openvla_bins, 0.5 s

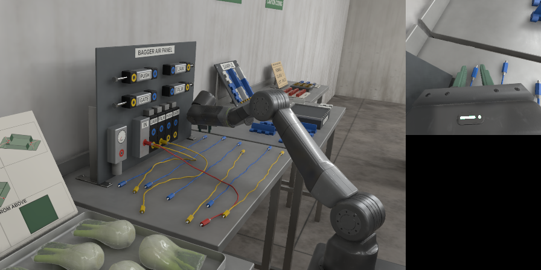R 9 -26 1786, 1 48 88, 100 8 -6, 31. Base. Camera 538, 6 -95 -29

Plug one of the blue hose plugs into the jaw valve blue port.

127 144 132 128 128 128 72 128 128 128
